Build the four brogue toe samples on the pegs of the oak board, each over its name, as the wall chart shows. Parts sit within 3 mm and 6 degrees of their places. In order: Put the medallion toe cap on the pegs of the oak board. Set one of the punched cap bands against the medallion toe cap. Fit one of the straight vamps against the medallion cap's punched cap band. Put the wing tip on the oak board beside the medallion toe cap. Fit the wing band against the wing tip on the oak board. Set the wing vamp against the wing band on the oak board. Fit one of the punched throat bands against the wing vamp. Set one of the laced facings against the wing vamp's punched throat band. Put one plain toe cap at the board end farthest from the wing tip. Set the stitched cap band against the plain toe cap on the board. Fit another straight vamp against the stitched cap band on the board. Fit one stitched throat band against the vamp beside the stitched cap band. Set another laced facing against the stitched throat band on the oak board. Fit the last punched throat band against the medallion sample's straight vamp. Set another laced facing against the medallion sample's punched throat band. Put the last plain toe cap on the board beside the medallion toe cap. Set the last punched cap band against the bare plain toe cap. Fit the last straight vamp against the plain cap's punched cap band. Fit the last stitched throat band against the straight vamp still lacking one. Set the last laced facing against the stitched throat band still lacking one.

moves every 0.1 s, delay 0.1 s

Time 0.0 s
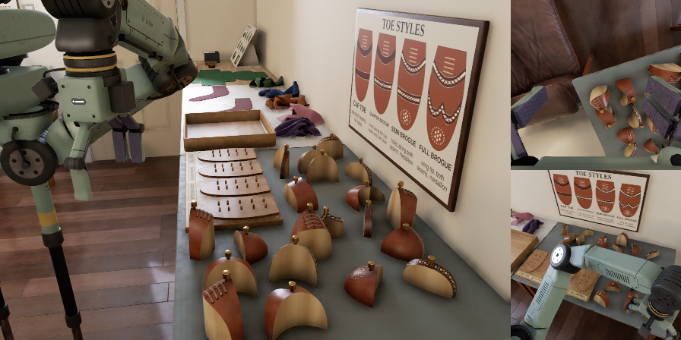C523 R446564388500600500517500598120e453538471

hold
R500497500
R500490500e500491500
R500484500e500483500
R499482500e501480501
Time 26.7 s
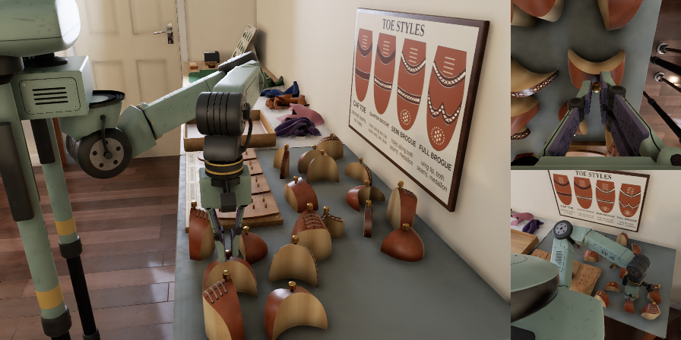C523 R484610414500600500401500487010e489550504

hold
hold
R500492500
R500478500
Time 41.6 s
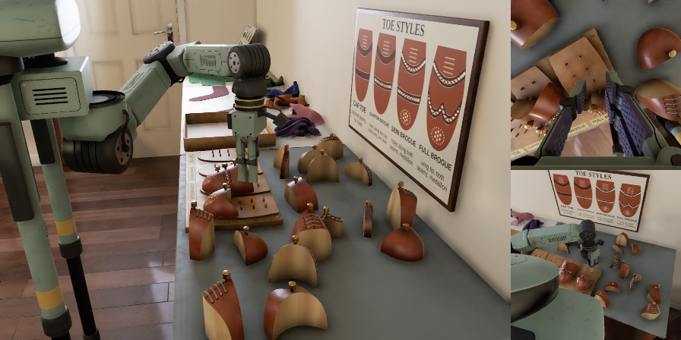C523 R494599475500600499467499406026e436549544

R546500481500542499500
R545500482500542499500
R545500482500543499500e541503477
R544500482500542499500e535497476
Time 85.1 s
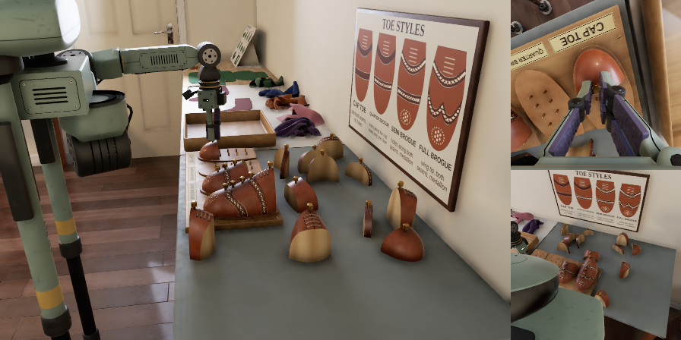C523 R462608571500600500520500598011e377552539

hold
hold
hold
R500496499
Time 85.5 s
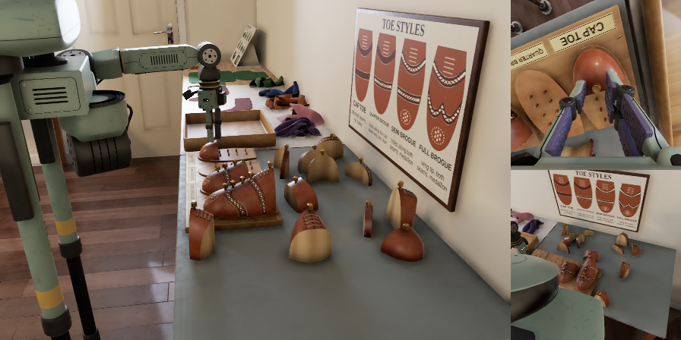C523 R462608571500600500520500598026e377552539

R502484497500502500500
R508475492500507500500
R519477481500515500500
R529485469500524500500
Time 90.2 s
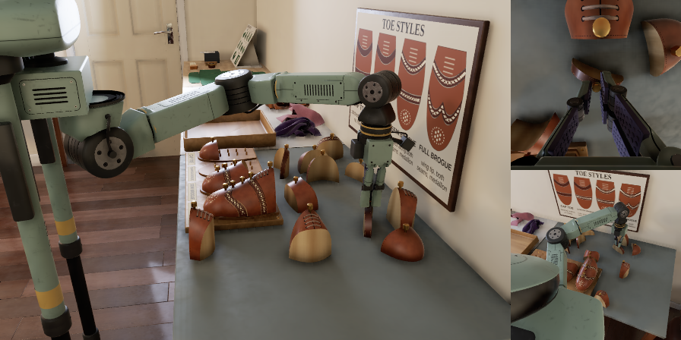C523 R560612467500600500508500400010e485562516

hold
hold
R500498500
R500486500
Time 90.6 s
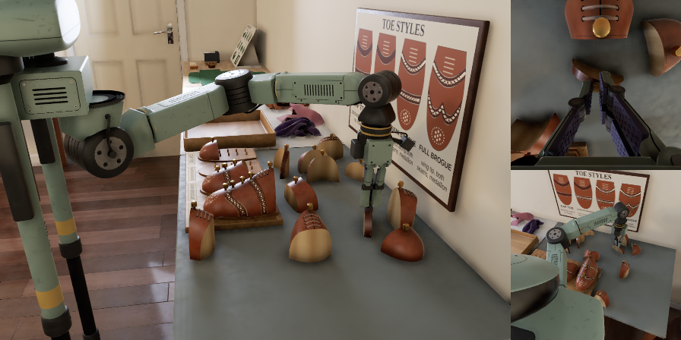C523 R560612467500600500508500400009e485562516

R500470500e500489496
R499453500
R499442500
R498438501
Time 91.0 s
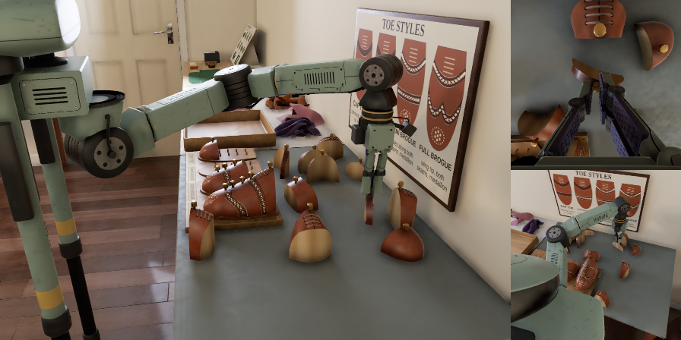C523 R560604467500600500508500400009e485558514

R495443505
R485462518500498500500
R474480531500496500500
R465493541500495500500
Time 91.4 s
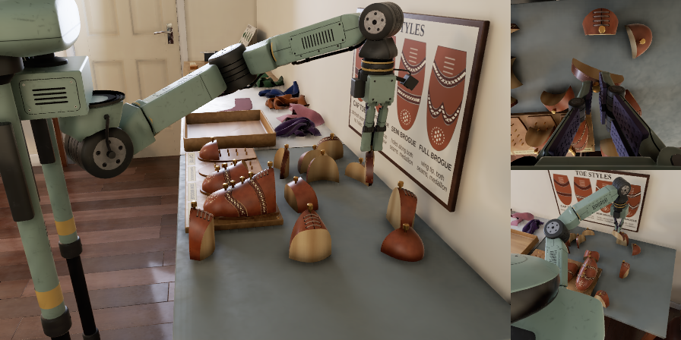C523 R557579470500600500509500400009e482546512

R460498546500495501500
R458501548500495501500
R457501549500494501500
R457501549500494501500e447496531
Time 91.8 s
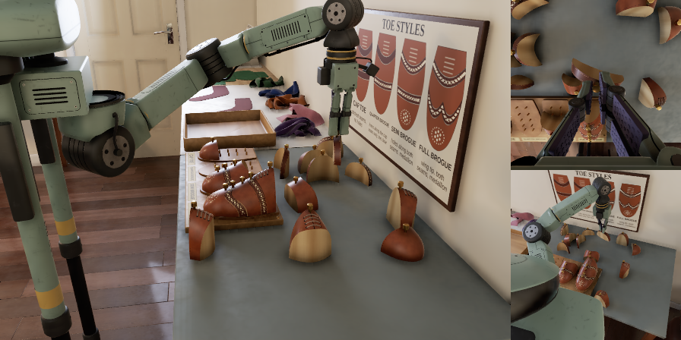C523 R543577486501600500515500401009e466546529

R457501549500494501500e446494526
R457501549500494501500
R457501549500494501500
R458500548500495501500e450502514
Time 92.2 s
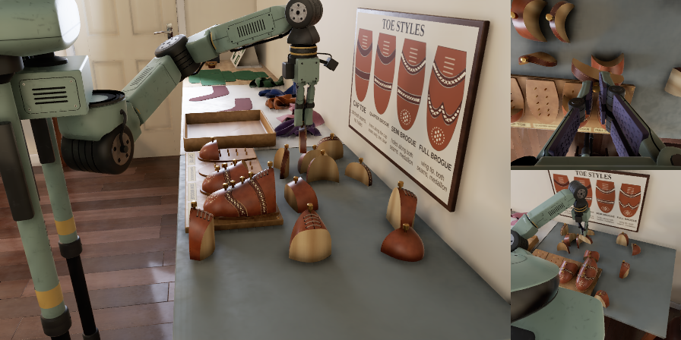C523 R523577509501600500525500403009e443545541

R457500549500494501500e445494508
R457499549500494501500e447495505
R458500549500494501500
R458501549500495500500
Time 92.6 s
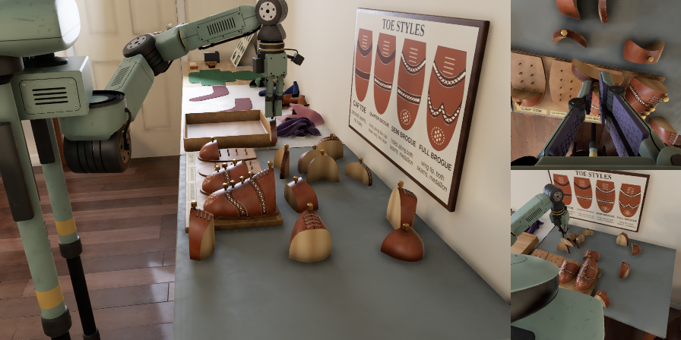C523 R505577529500600500533500405009e421544545

R458502548500494500500e454497496
R458501547500494501500e457493492
R457501548500494501500
R457503549500495500500
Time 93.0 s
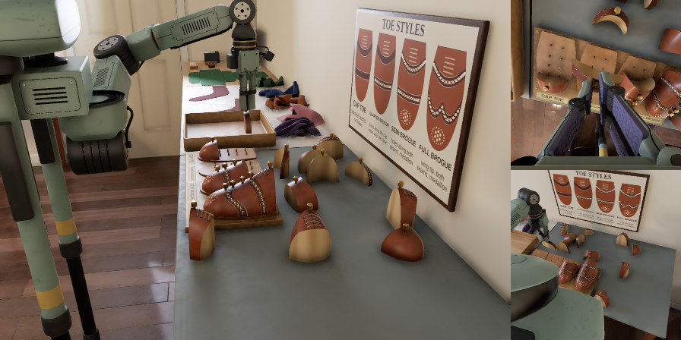C523 R487577550500600500541500409009e402545544

R459505548501495500500
R468513537501496501500e477506496
R478525525501497501500e482501495
R489541514e484507497
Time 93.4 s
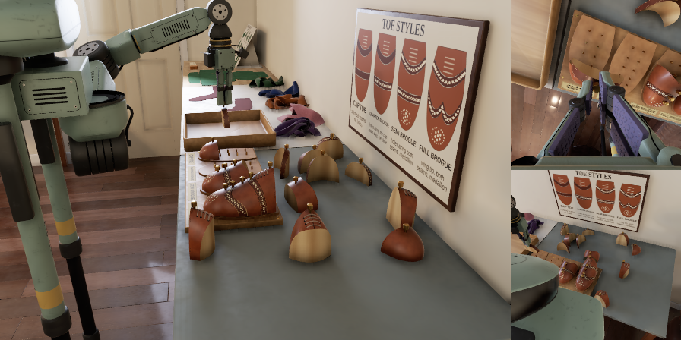C523 R471580568500600500547499412009e389548542

R496548506500499500500
R500542501
R501529499
R500514499
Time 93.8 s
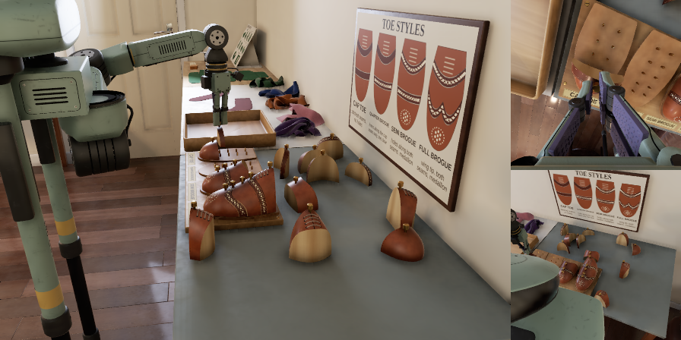C523 R467598572500600499549500413009e384553543

hold
hold
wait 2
R500500500
R499502500
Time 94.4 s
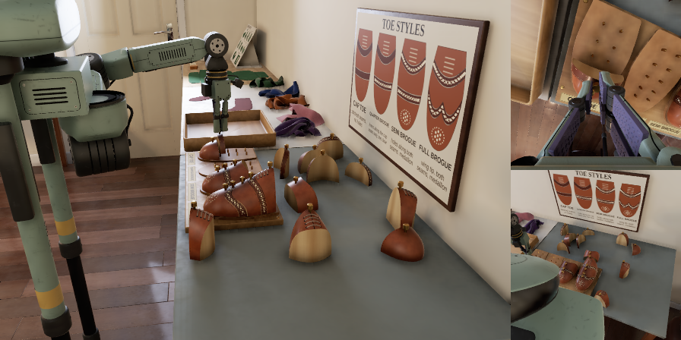C523 R467601572500600500548500413009e384555543

R498504500
R497505501500501500500
R498505501
R499505500
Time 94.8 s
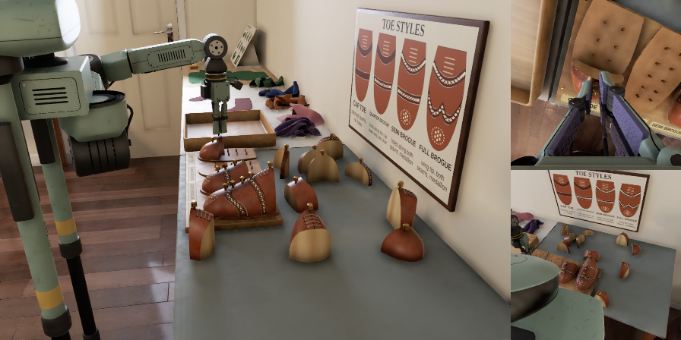C523 R467603572500600500548500412009e383556543

R500506499
R500506500
R500506500
R500505500
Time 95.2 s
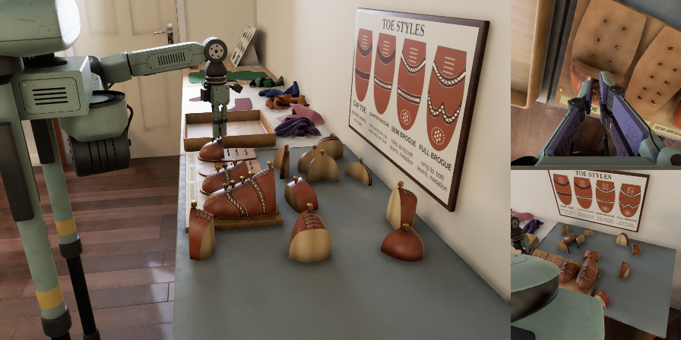C523 R467606572500600500548500412009e382557543

R500503500
hold
hold
R500501500500500500517
hold
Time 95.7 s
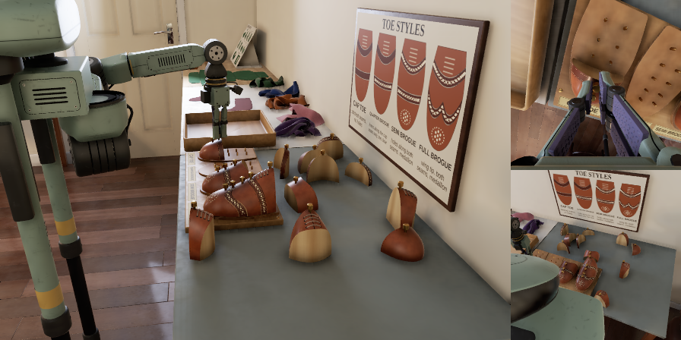C523 R467607572500600500548500412009e382558543

hold
hold
hold
hold
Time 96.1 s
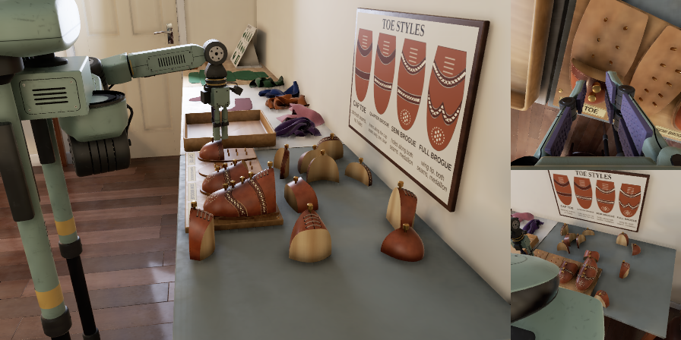C523 R467607572500600500548500412026e382558543

R503495499500502500500
R509486498500507500500
R522483495500517500500
R538487491500530500500
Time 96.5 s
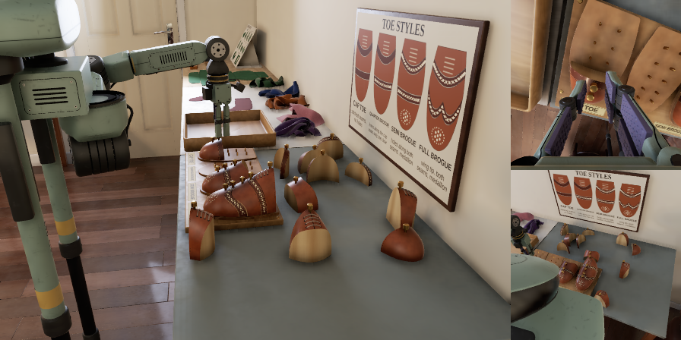C523 R469603572500600500541500409026e384557543

R550494488500538500500
R554497487500541500500
R555499487500543500500
R554499487501543500500
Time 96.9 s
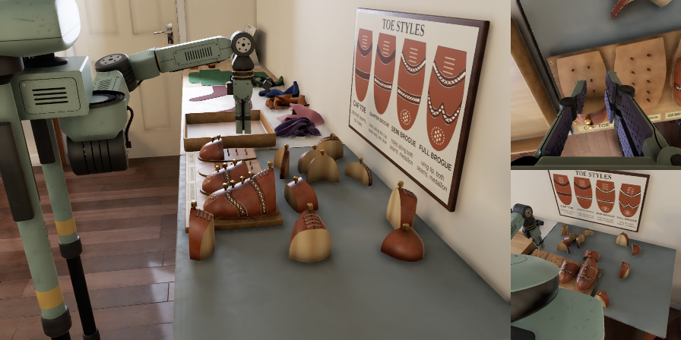C523 R490600567500600499487499401026e401556548

R553499487501543499500
R554499487500543499500
R554499488500542499500
R554499487500542499500
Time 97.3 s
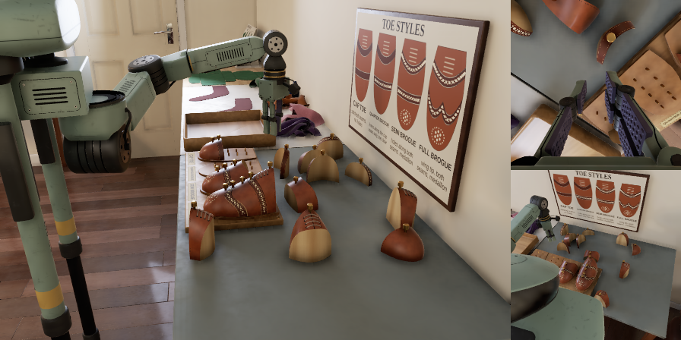C523 R513600561500600500431499428026e423558549

R552500488500541500500
R549501488501539500500
R541503490501533499500
R529507494501523499500
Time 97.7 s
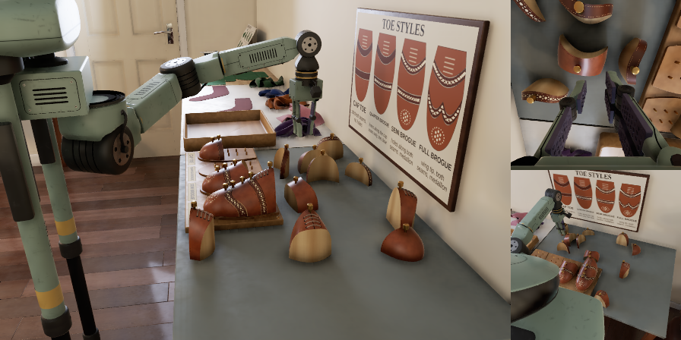C523 R534600556499600500403499477026e446559544

R516508497500514499500
R506504499
R501501501
hold
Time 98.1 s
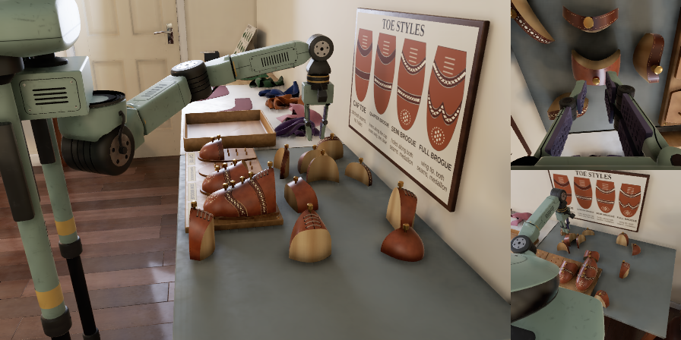C523 R540602555500600500400500495026e453560541

hold
R500500500
R500500500
R500505500
R500512501
R500515501
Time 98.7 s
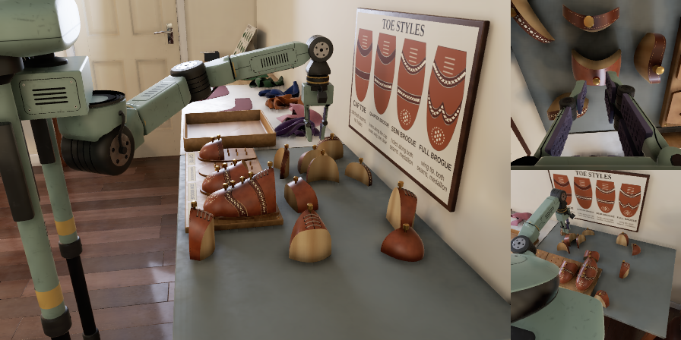C523 R540604555500600500400500495026e453560541

R500514500
R499510500
R500507500
R500504500
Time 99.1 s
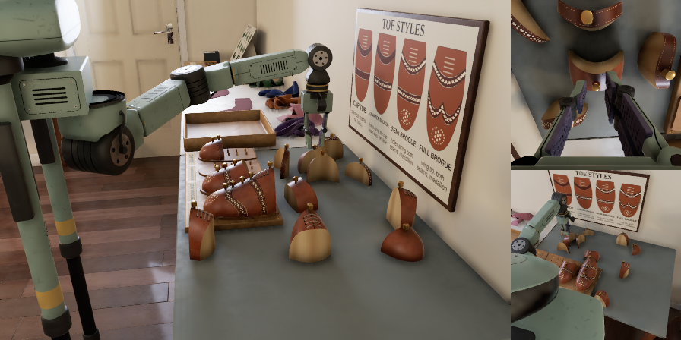C523 R540609555500600500400500494026e452563542

hold
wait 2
R500500500500500500474
hold
hold
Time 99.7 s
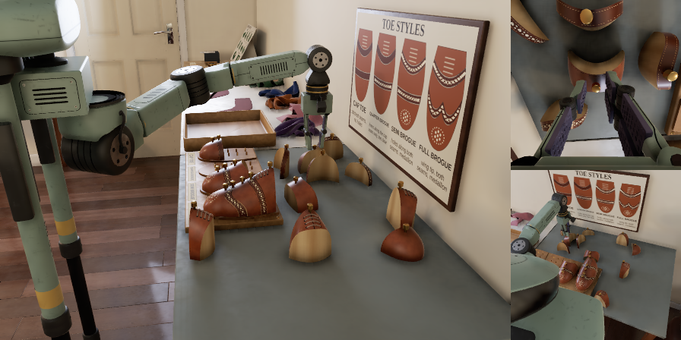C523 R540610555500600500400500494025e452564542

hold
hold
hold
hold
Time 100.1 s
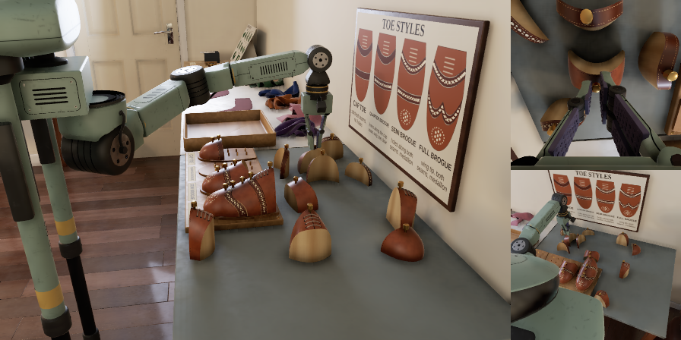C523 R540610555500600500400500494011e452564542

hold
R500492500
R500478500
R500460500
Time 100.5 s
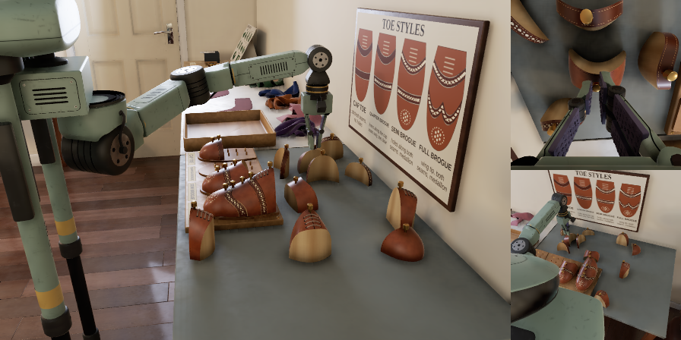C523 R540609555500600500400500494009e452563542

R500444500
R499437500501499500500
R496441500501497500500
R485452504500489500500
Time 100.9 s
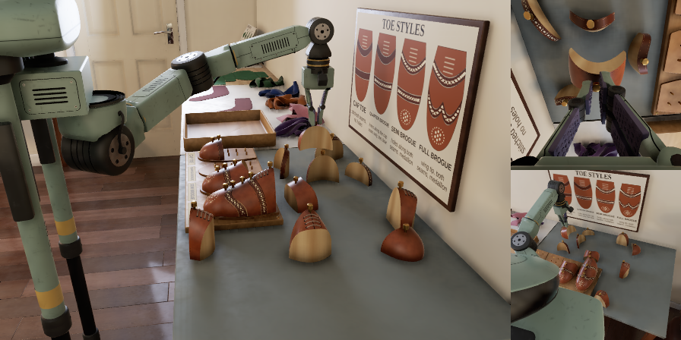C523 R540588555500600500400500494009e455553538

R468470509500477500500
R454488514500467500500
R445496516499461500500
R441499516499458500500
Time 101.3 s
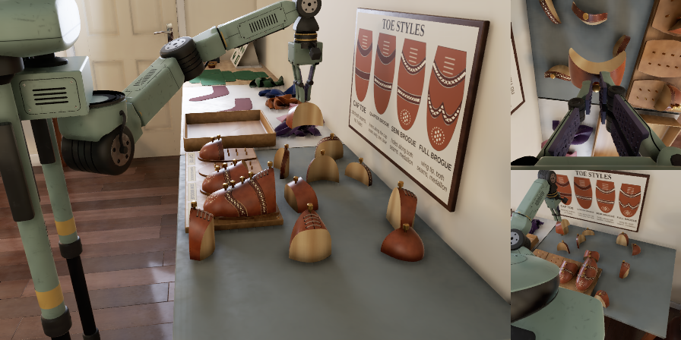C523 R531575558500600501404501472009e446545539

R440500516499457501500
R440501516499456501500
R440500516499456500500
R440500517500456500500
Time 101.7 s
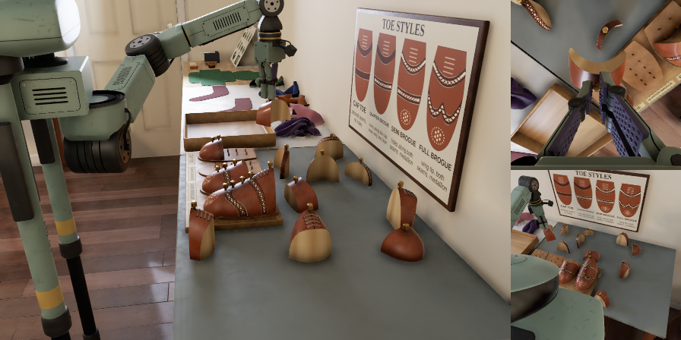C523 R504574565500600500443500418009e422544545

R440501516500457500500
R448509514499463501500
R463521510499473501500
R479536507500484501500
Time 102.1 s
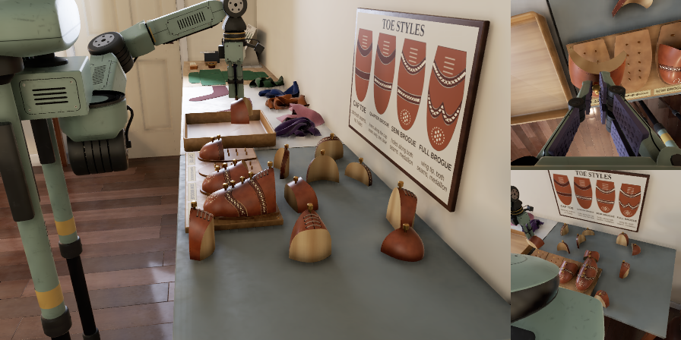C523 R482574571501600501495501400009e399543543

R491548503500493500500e482525505
R498548500
R500538500
R500522500
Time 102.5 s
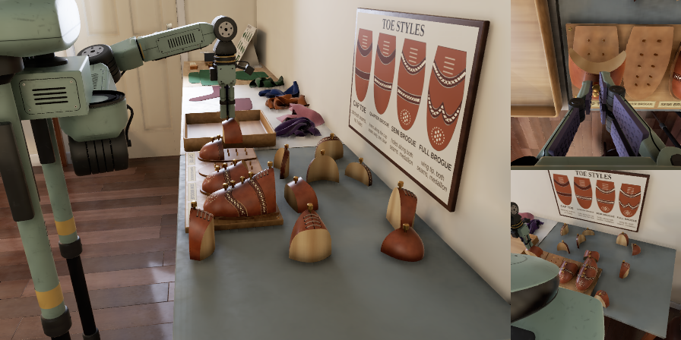C523 R474593573500600500516500401009e391551544

R500509500
R500501500
hold
hold
R499500500500499500500
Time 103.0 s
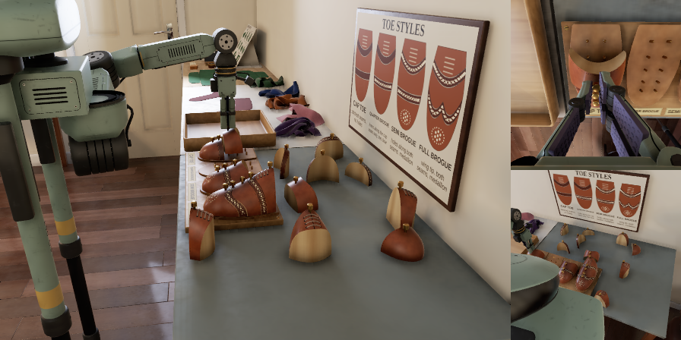C523 R474599573500600500515500401009e390554545

R498502500500497500500
R497503500500496500500
R498504500500497500500
R499505500
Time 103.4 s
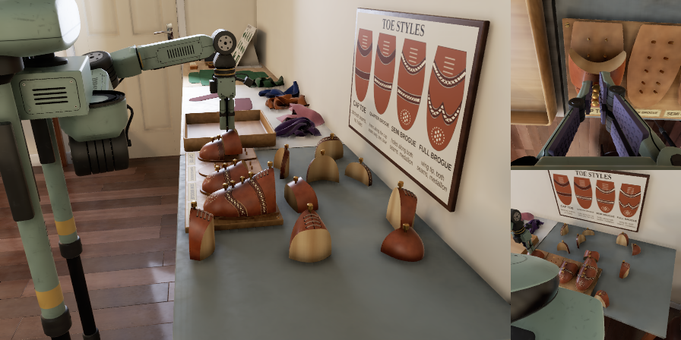C523 R473600573500600500519500402009e389554545

R499506500
R500506500
R500506500
R500505500
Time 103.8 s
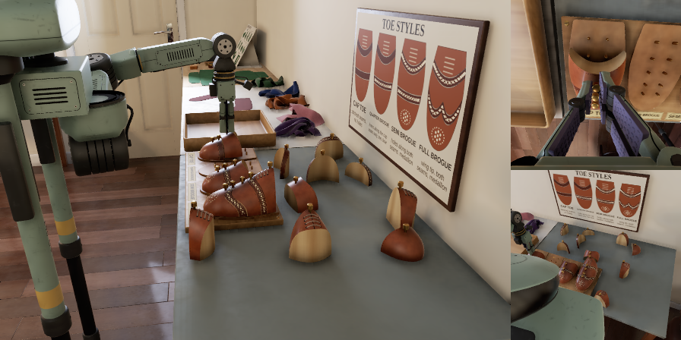C523 R473602573500600500520500402009e389555545

R500503500
R500501500
hold
hold
R500500500500500500517
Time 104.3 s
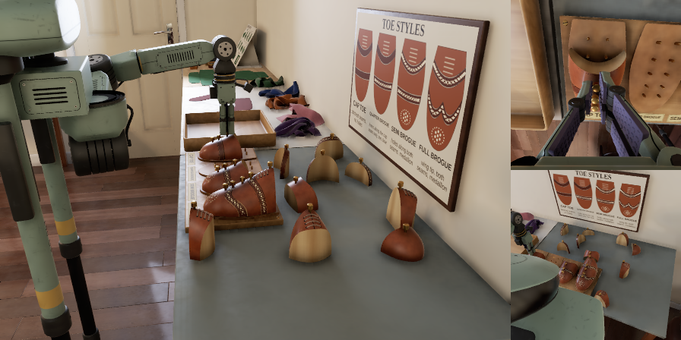C523 R473604573500600500520500402009e388556545

hold
hold
hold
hold
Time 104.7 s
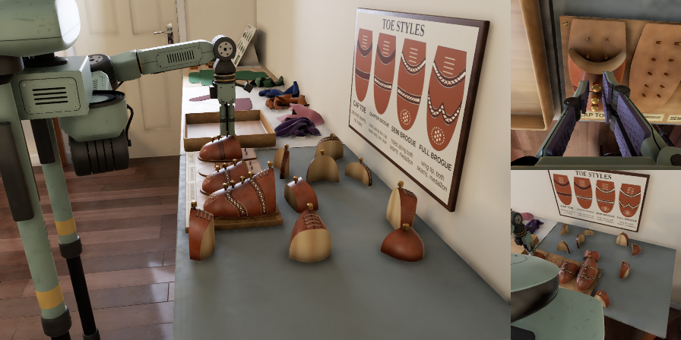C523 R473604573500600500520500402018e388556545

hold
R500499500
R503493499
R507484496500502500500
R520482489500505500500
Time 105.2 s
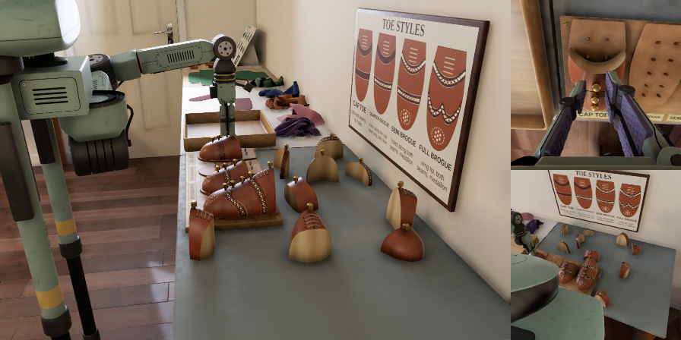C523 R473603573500600500520500402026e389556545

R535485480500508500500
R546491475500510500500
R551494472500512500500
R552497472500512500500
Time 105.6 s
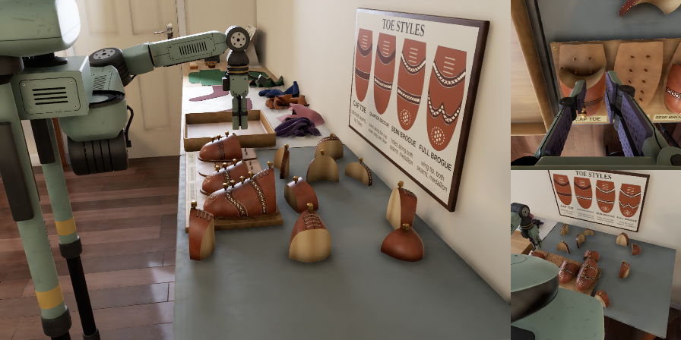C523 R486597566500600500510500400026e400552546

R552498472500512500500
R549499473500512500500
R546501474500511499500
R534505481500508499500
